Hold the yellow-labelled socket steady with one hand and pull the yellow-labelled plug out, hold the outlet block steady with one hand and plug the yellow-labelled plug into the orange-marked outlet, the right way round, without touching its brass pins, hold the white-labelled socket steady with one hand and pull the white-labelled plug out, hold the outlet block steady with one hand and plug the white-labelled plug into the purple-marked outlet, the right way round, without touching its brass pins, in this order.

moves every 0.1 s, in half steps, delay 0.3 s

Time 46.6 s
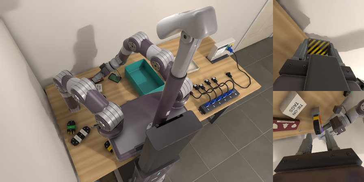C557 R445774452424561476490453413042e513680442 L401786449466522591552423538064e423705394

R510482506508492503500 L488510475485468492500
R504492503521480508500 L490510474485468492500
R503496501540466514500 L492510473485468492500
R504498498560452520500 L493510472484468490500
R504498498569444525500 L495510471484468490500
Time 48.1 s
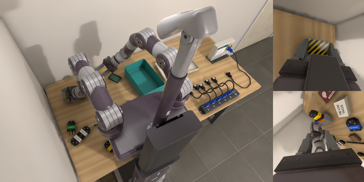C557 R451765455424560475565573481042e520673442 L394798427428567519475450583064e440690410

R504498498574442525500 L515504471487470486500
R504498498567448524500 L518504472488468484500
R503498496549460519500 L518502472488468484500
R503490496530472512500 L518504474490470483500
R504476494512482506500 L518506474491470482500
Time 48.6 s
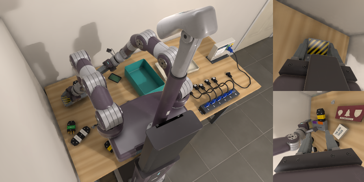C557 R451765455425561475535569564042e522675440 L396800418437577487445468577064e442688413

R508454485500484504500 L519508475493470481500
R512430479496480506500 L521510474495472480500
R514410473494472507500 L520510477499474480500
R516398468494466507500 L518510482500478482500
R516390468494464507500 L515508486500484487500
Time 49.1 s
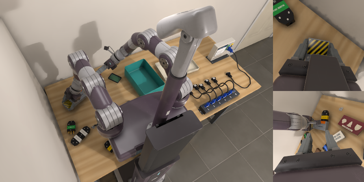C557 R451758453425559469511557581042e523672439 L401803410458583463421487560064e439689414

R518390467493464508500 L509504491503490492500
R518392469493466508500 L505500496502494495500
R517402470493468508500 L504498498
R515418475494472507500 L502496499504498500500
R512442483495480504500 L502496499504500500500
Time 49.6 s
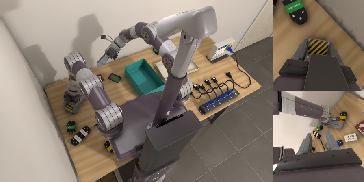C557 R455730445435552445482560578042e528659436 L405806406476587457411498546064e435691412

R508466489496488502500
R504486494
hold
hold
hold
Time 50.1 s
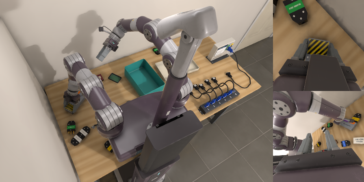C557 R458714440444548432466561571042e529654434 L405806406476587457411499546064e435691411

L502500499502500499520
hold
hold
hold
L502492499
L504484498
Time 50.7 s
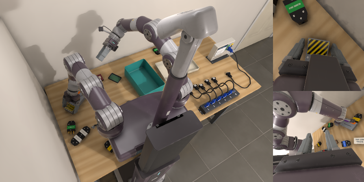C557 R458714440444548432466561571042e529654434 L405806406477587457411499546084e434691411

L504468500
L507450501498500501500
L511440495496504502500
L516438482492510502500
L520446459487516500490
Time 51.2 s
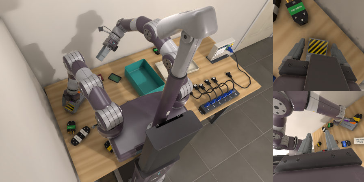C557 R458714440444548432466561571042e529654434 L405801406477587457411499546084e435688411

L524456440480522501500
L525468431479524501500
L523476432479522501500
L517482443483518501500
R502498499 L514486460487512502500
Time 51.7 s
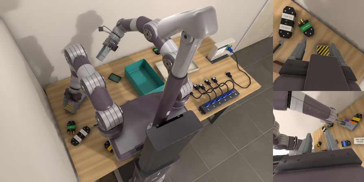C557 R458714440444548432465561571042e529654434 L410787397469582452419504559074e440674409

L509490476487516495500
L504496489484526485500
L503498496480540472500
L502498499472556460500
L501498497467566454500
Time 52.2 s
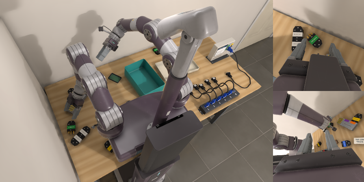C557 R458714440444548432466561571042e529654434 L413784386462576447431515571074e442671408

L503498496464570453500
L502498499465572450500
L502498499466570452500
L502498499464570453500
L502500499464570453500
